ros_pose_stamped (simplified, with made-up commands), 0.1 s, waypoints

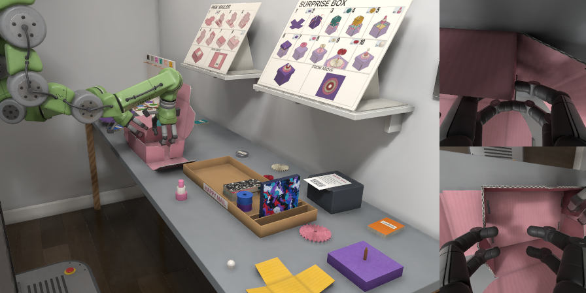R 518 -102 75, -3 30 -95, 4 95 30, 42, tips 18 -29 131, 18 29 130, -18 29 130, -18 -29 131. L 509 86 54, 74 -8 -67, 4 100 -7, 0, tips 18 8 130, 18 -6 130, -18 -5 129, -18 5 130. Base. Camera -4 -1423 533, 48 81 -33, 86 -50 1
right_pose: {position: {x: 0.5176, y: -0.1019, z: 0.0748}, orientation: {x: -0.015, y: -0.988, z: -0.151, w: 0.019}}
right_gripper: {position: 0.0422}
right_thumb: {thumb_x: 0.0185, thumb_y: -0.0288, thumb_z: 0.1311}
right_index: {index_x: 0.0184, index_y: 0.0295, index_z: 0.1305}
right_middle: {middle_x: -0.0184, middle_y: 0.0291, middle_z: 0.1304}
right_ring: {ring_x: -0.0184, ring_y: -0.0288, ring_z: 0.1306}
left_pose: {position: {x: 0.5086, y: 0.0865, z: 0.0538}, orientation: {x: 0.006, y: 0.914, z: -0.040, w: 0.404}}
left_gripper: {position: 0.0000}
left_thumb: {thumb_x: 0.0178, thumb_y: 0.0078, thumb_z: 0.1297}
left_index: {index_x: 0.0184, index_y: -0.0062, index_z: 0.1300}
left_middle: {middle_x: -0.0184, middle_y: -0.0048, middle_z: 0.1293}
left_ring: {ring_x: -0.0184, ring_y: 0.0051, ring_z: 0.1296}
base: {forward: 0.0000, left: 0.0000, turn_left: 0.000}

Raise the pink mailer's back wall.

right_pose: {position: {x: 0.5045, y: -0.0966, z: 0.0528}, orientation: {x: -0.014, y: -0.988, z: -0.156, w: 0.010}}
right_thumb: {thumb_x: 0.0185, thumb_y: -0.0280, thumb_z: 0.1303}
right_index: {index_x: 0.0184, index_y: 0.0299, index_z: 0.1312}
right_middle: {middle_x: -0.0184, middle_y: 0.0290, middle_z: 0.1303}
right_ring: {ring_x: -0.0184, ring_y: -0.0298, ring_z: 0.1317}
left_pose: {position: {x: 0.5084, y: 0.0867, z: 0.0459}, orientation: {x: 0.006, y: 0.914, z: -0.040, w: 0.403}}
left_gripper: {position: 0.0004}
left_thumb: {thumb_x: 0.0189, thumb_y: -0.0066, thumb_z: 0.1210}
left_index: {index_x: 0.0184, index_y: 0.0198, index_z: 0.1081}
left_middle: {middle_x: -0.0184, middle_y: 0.0185, middle_z: 0.1101}
left_ring: {ring_x: -0.0184, ring_y: -0.0190, ring_z: 0.1101}
base: {forward: 0.0000, left: 0.0001, turn_left: 0.001}
